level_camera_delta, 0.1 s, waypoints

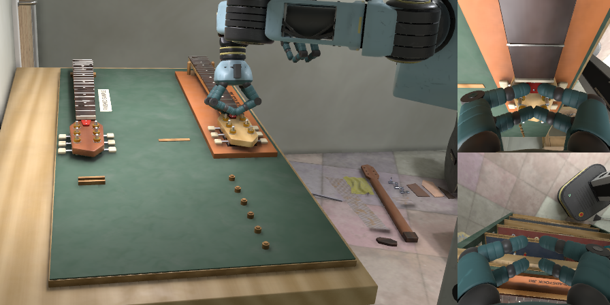R 222 472 1716, 0 100 0, 36 0 -93, 13, tips 19 -15 109, 19 15 109, -19 14 109, -19 -14 109. L 47 522 1389, 8 94 -34, 98 -1 22, 8, tips 19 12 109, 19 -12 109, -19 -6 108, -19 6 108. Base. Camera 574, 3 40 92, 100 -7 0

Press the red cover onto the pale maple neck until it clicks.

R500500500501500500501t500500500i500500500m500500500r500500500 L500496500500500500492t500497499i500504498m500501500r500499500 B500500500
